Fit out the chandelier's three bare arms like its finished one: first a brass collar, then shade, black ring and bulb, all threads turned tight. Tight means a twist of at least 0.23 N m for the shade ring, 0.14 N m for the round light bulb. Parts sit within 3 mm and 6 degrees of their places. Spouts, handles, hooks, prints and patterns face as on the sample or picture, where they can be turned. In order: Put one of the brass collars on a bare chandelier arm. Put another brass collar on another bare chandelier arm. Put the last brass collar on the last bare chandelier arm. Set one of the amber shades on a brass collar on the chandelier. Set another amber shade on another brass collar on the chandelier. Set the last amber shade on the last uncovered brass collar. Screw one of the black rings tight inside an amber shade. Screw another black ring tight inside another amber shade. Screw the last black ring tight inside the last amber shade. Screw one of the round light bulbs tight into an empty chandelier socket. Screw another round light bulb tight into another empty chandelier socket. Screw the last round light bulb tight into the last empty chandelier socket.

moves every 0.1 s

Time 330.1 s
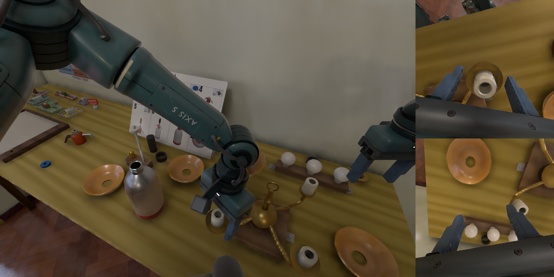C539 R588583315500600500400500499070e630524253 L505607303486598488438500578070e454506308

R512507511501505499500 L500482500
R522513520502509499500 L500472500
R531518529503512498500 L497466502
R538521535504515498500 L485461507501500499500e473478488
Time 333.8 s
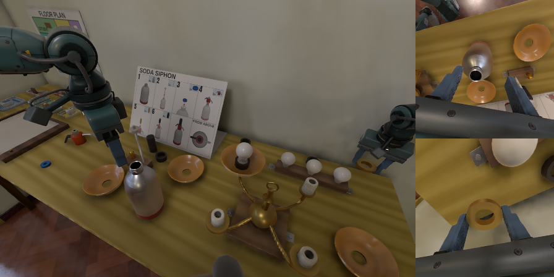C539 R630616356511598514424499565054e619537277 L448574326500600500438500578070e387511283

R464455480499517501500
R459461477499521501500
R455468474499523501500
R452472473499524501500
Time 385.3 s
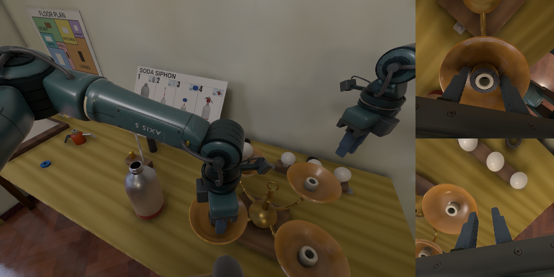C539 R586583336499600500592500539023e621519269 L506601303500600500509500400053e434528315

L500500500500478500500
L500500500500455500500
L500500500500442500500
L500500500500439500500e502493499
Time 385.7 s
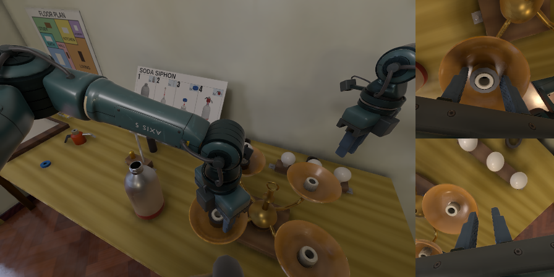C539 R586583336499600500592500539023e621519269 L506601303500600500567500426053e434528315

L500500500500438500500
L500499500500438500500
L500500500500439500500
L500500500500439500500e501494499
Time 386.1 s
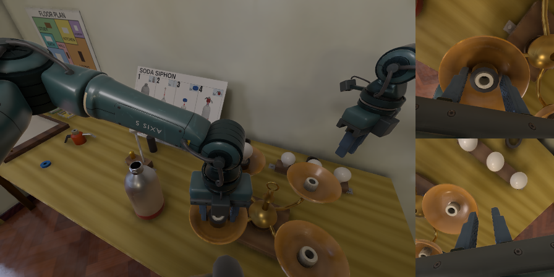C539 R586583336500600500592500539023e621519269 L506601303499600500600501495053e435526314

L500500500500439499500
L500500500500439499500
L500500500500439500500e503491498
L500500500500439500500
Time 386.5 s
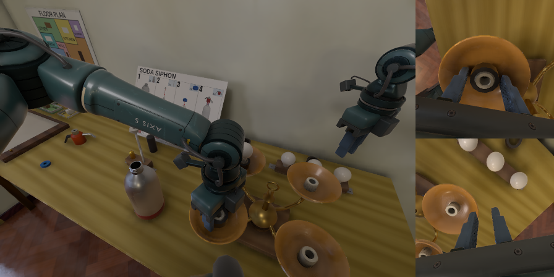C539 R586583336500600500592500539023e621519269 L506601303500600500566500575053e436523314

L500499500500439500500
L500500500500438500500
L500500500500438500500e503491498
L500500500500439500500
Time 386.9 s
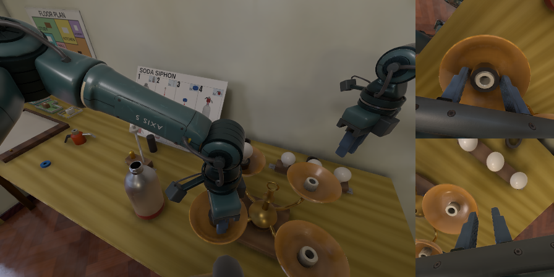C539 R586583336499600500592500539023e621519269 L506601303500600500483500599053e437519313

L500500500500439500500
L500500500500439500500e504490497
L500500500500439500500
L500500500500439500500
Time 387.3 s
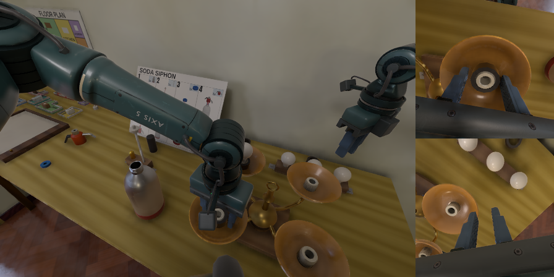C539 R586583336499600500592500539023e621519269 L506601303499600500413500549053e438515312

L500500500500439500500
L500499500500439500500e506486495
L500500500500439500500
L500500500500439500500
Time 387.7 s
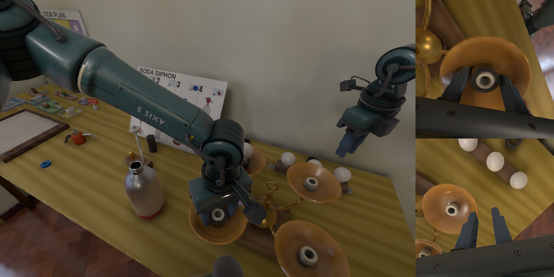C539 R586583336499600500592500539023e621519269 L506601303500600500407500463053e440511310

L500500500500438500500
L500500500500441500488
L500500500500461500500
hold
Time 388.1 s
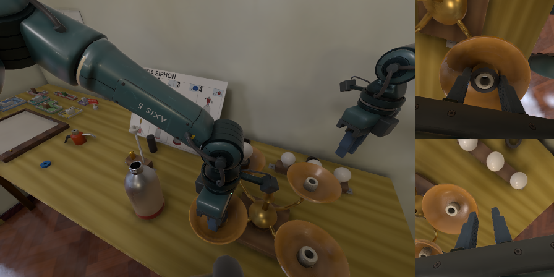C539 R586584336499600500592500539023e621519269 L506601303500600500461500408044e443506308

L501500500500497500500
L501500500500502500500
L500500500500522500496
L500500500500546500500
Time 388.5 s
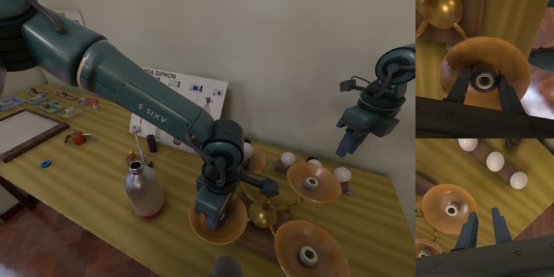C539 R586584336499600500592500539023e621519269 L506601303499600500443500418043e442507309

L500500500500558500500
L500500500500561500500
L501500500500561500500e495510504
L501500500500561500500
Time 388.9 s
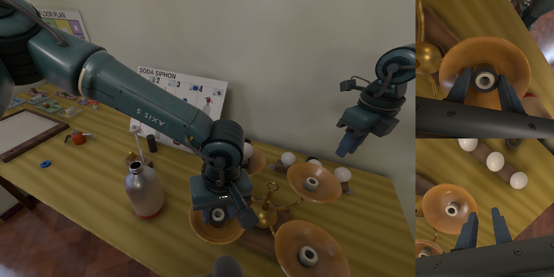C539 R586583336500600500592500539023e621519269 L506601303499600500400499492043e440512311

L501500500500561500500
L501500500500561500500
L501500500500560500500
L501500500500561500500e498506502
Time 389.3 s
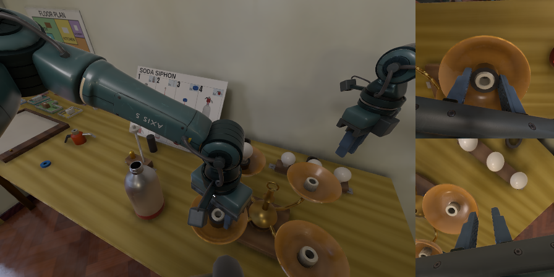C539 R586583336500600500592500539023e621519269 L506601303500600500430500572043e438517312

L501500500500561500500
L501500500500561500500
L501500500500561500500
L501500500500561500500
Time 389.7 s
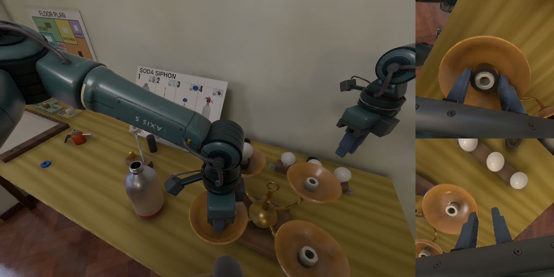C539 R586583336500600500592500539023e621519269 L506602303500600500512500599043e436521313

L501500500500561500500
L501500500500560500500e499505501
L501500500500560500500
L501500500500561500500
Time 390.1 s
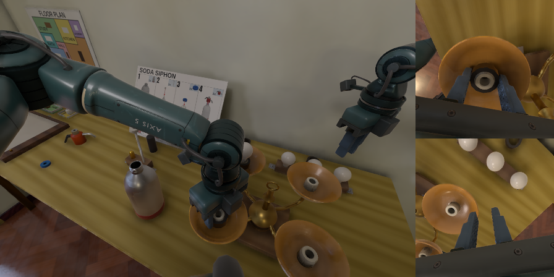C539 R586583336499600500592500539023e621519269 L506601303500600500584500554043e435523314

L501500500500561500500
L501500500500561500500e499504501
L500500500500561500500
L500500500500561500500
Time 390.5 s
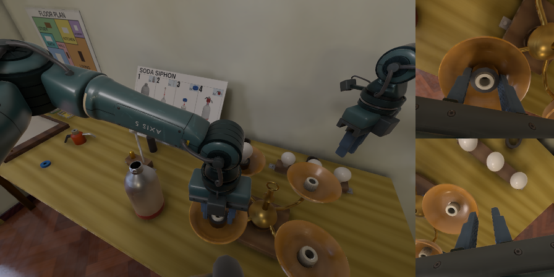C539 R586583336499600500592500539023e621519269 L506602303500600500595500469043e435526315

L500500500500561500500
L500500500500561500500e500501500
L500500500500561500500
L500500500500558500500
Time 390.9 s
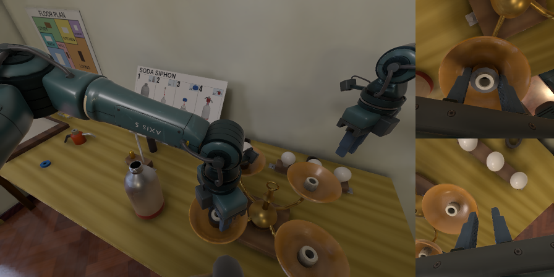C539 R586583336499600500592500539023e621519269 L506602303500600500546500411043e434527315

L500500500500538500500
L500500500500516500500
hold
hold
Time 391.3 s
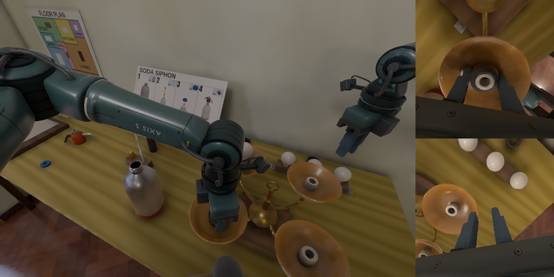C539 R586583336499600500592500539023e621519269 L506602303500600500513500401043e434528315

L500500500500499500510
L500500500500499500509
L500500500500500500500
hold
L500500500500498500500
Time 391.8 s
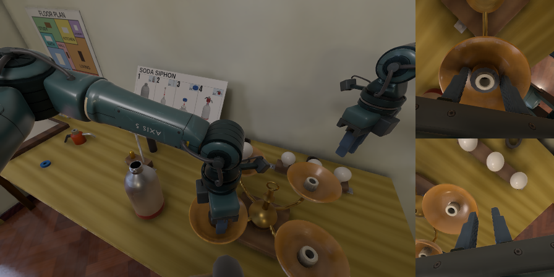C539 R586583336499600500592500539023e621519269 L506602303500600500513500401052e434528315

L500500500500479500500
L500500500500457500500
L500500500500446500500e502493499
L500500500500443500500
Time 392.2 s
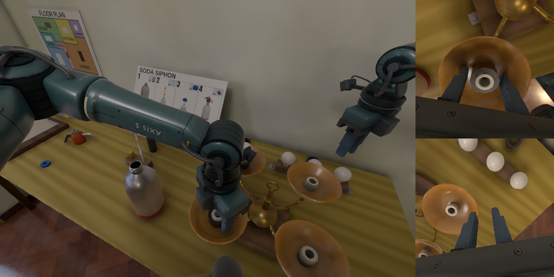C539 R586583336499600500592500539023e621519269 L506602303500600500551500414052e434527315

L500500500500442500500
L500500500500443500500
L500500500500443500500
L500500500500443500500e502493499
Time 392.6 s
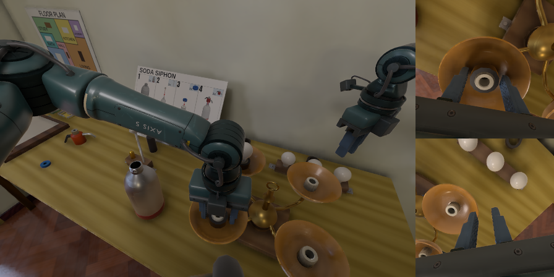C539 R586583336500600500592500539023e621519269 L506602303500600500598501480052e435526315

L500500500500443500500
L500500500500445499488
L500500500500463499500
hold
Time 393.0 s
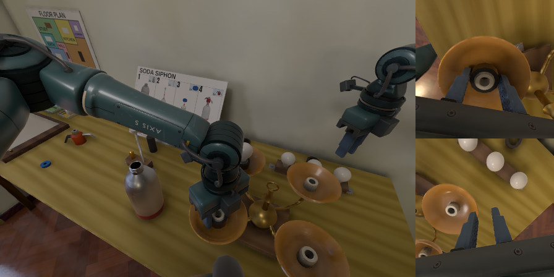C539 R586584336500600500592500539023e621519269 L506602303500600500581500559044e435524314

L501500500500498500500
L501500500500502500500
L501500500500516500496
L501500500500533500500
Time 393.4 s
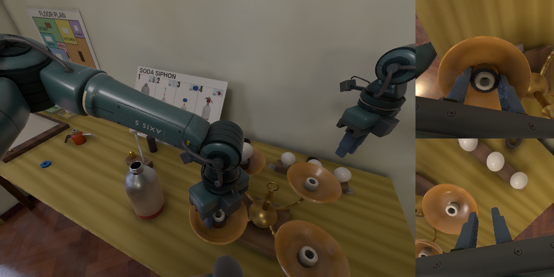C539 R586583336500600500592500539023e621519269 L506602303500600500585500553043e435525314

L501500500500542500500e501501500
L500500500500545500500
L500500500500545500500
L500500500500544500500
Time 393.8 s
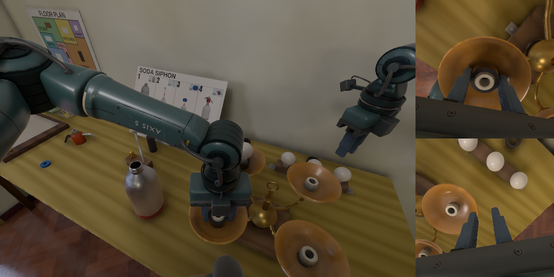C539 R586583336499600500592500539023e621519269 L506602303500600500600500493043e434525314

L500500500500544500500
L500500500500544500500
L500500500500544500500
L500500500500542500500e501500500
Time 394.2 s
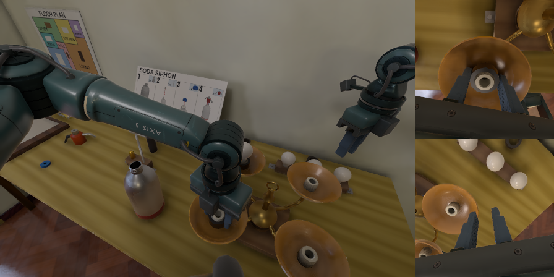C539 R586583336499600500592500539023e621519269 L506602303500600500576500435043e434528315

L500500500500528500500
hold
hold
hold
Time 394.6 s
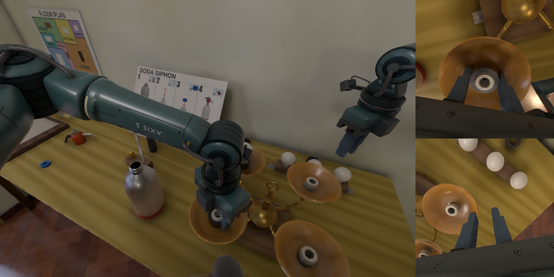C539 R586583336499600500592500539023e621519269 L506602303500600500560500420043e434527315

L500500500500504500511
hold
hold
hold
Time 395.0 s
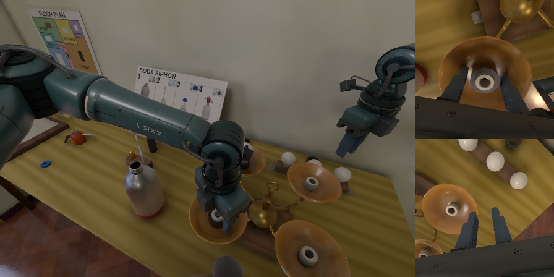C539 R586583336499600500592500539023e621519269 L506602303500600500558500418054e434527315

hold
hold
R502503504500493499540 L500491500
R504507509501484499540 L499481500500499500500
R506512516502472499538 L494471500500498500500
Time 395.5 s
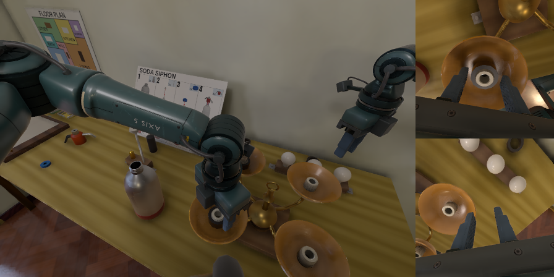C539 R586584337500600500589500546031e621520270 L506599303500600500557500418054e434526314

R508516522502461498500e493505513 L485465501500495500500
R509518525503456497500 L467468504500490500500
R509519526503455497500 L448476506500484500500
R510519526503454496500 L438485506500481500500
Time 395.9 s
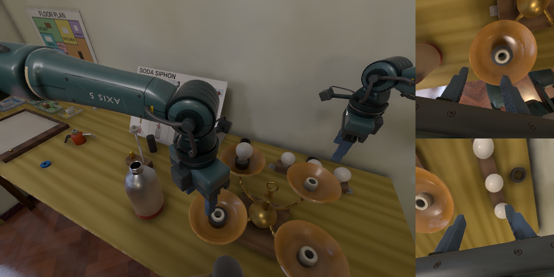C539 R590591346501600504551496586065e618524276 L496587304500600500566500425054e418520309

R510518526502454495500 L436492506500480500500e437501468
R510518526502454495500 L435497506500480501500e438504462
R510520525502455495500 L434499506500480501500e440510456
R510522525502455494500 L434500506500480501500e444515451
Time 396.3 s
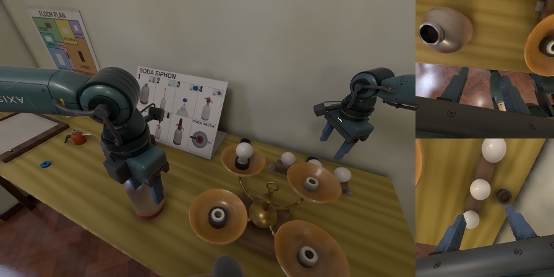C539 R595601358503600509479492597065e614530283 L465583307500600501587500450054e392522293

R509523526502454493500 L434500506500480501500e453519449
R510526526502454493500 L436500506499481501500e461520449
R510531525501456493500 L442501505499483501500
R509537522501461493500 L456501504500487501500
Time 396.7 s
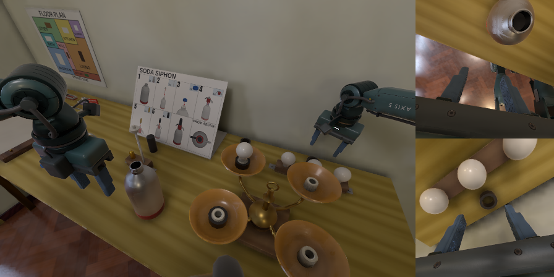C539 R599612369505599514423495564065e607538290 L440583309501600500597499475054e374530271

R507540518501468494500 L471500503500491501500
R505534511501480496500 L486500502
R502523505500491498500
R500511501
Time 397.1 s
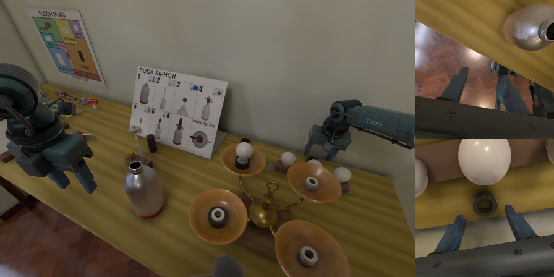C539 R600625374506599516407500536065e601547294 L432583310500600500599500483054e371533265

hold
R500500500
hold
R500501500
R500506500
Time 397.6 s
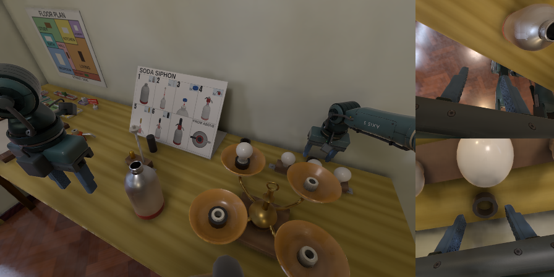C539 R600626374506599516407500536065e601548294 L432583310500600500599500483054e371533266

R499512500501500500500
R499515501
R500515501500500500475
R500510500
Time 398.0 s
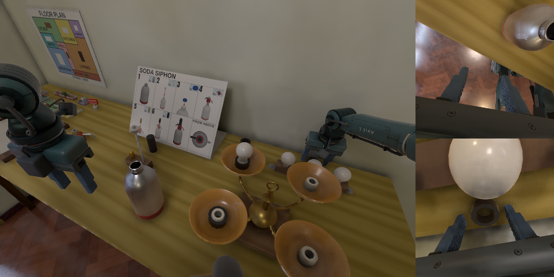C539 R600632374506598516407500536060e599551295 L432583310500600500599500483054e371533266

hold
hold
hold
hold
R500500500500500500495
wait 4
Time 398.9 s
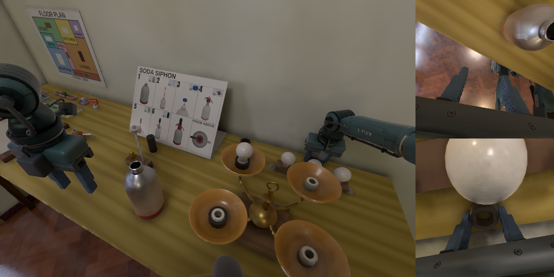C539 R600633374506598516407500536043e599552295 L432583310500600500599500483054e371533266

R500491500500500500504
R499480500
R499463499
R497451495500498500500
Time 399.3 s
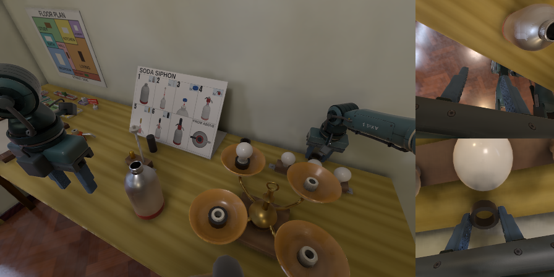C539 R600625374506598516407500536043e601547294 L432583310500600500599500483054e371533265

R491444487500493500500e521462485
R483446477499487500500
R475453467499481500500
R469462460499476500500
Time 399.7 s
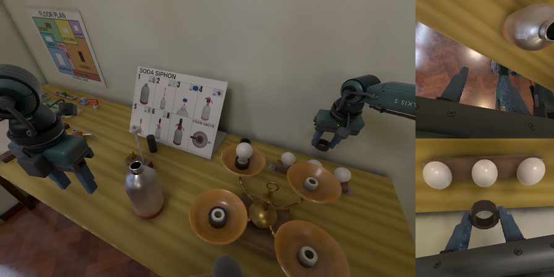C539 R595605368504598517403500523043e612532285 L432583310500600500599500483054e371533266

R466468455499473500500
R465471453499472501500
R464473453499472501500
R464476453499472500500
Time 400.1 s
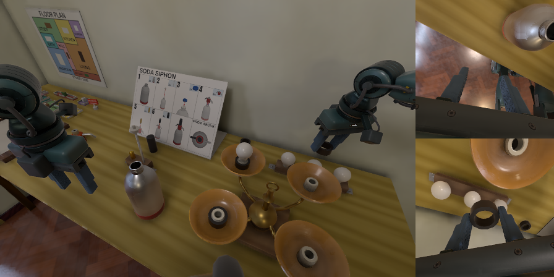C539 R579590346496598517402499480043e621527273 L432583310500600500599500483054e371533266

R465486455500473500500e510494482
R468499459501476500500e508498486
R479511473500484501500e505504493
R491516489500493501500e502504498
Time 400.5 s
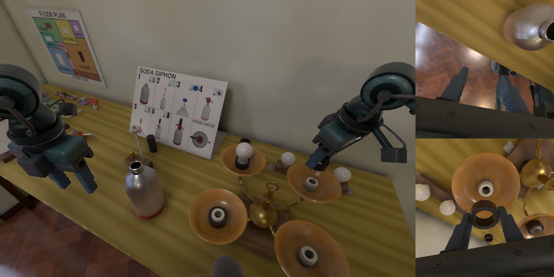C539 R567588330491598516414500450043e624526267 L432583310500600500599500483054e371533266

R497512498e500504501
R499505500
hold
hold
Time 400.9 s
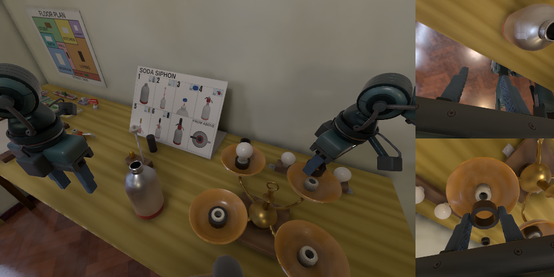C539 R566591329490598516414500448043e624527267 L432583310500600500599500483054e371533266

R502505496500500500508
R503512493500501500500
R503516493
R502516496
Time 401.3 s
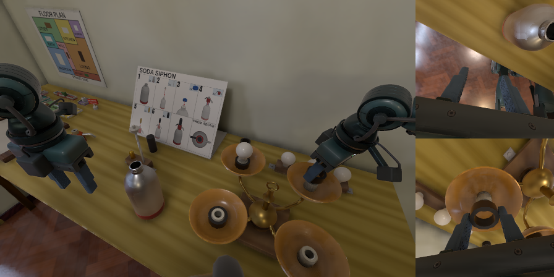C539 R567595327490598516414500449044e625529266 L432583310500600500599500483054e371533266

R500514498
R500512500
R500512500
R500512500
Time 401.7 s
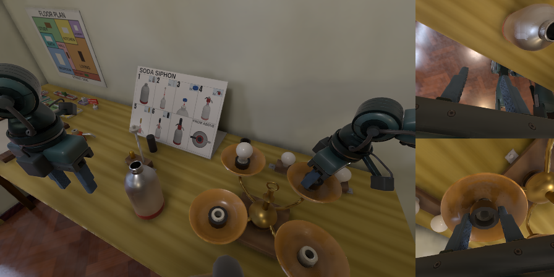C539 R567601327490598516414499449044e626531266 L432583310500600500599500483054e371533266

R500508500
hold
hold
R501501501500523500500
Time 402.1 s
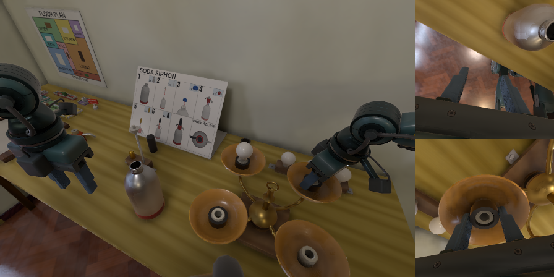C539 R567602327490598516412499452044e626531267 L432583310500600500599500483054e371533266

R501501501500547500500e495495508
R502501501500558500500
R501501500500560501500e489492515
R501501500500561501500
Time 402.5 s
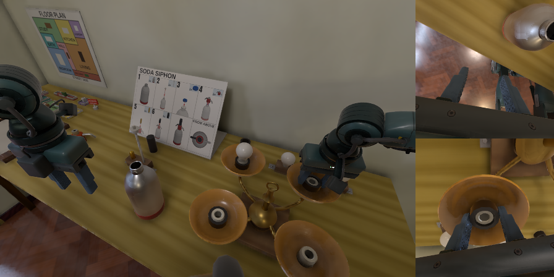C539 R568602327504598518402500522044e623529271 L432583310500600500599500483054e371533266

R501501500500561501500
R501501500500560501500
R500501500501560502500e488498515
R500501500501560502500
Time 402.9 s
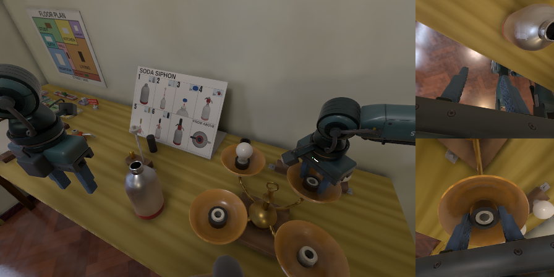C539 R568603326517598506465500594044e617528278 L432583310500600500599500483054e371533266

R499501500501561502500
R499501500501561501500
R499501500501560501500e494499506
R498501500501560501500
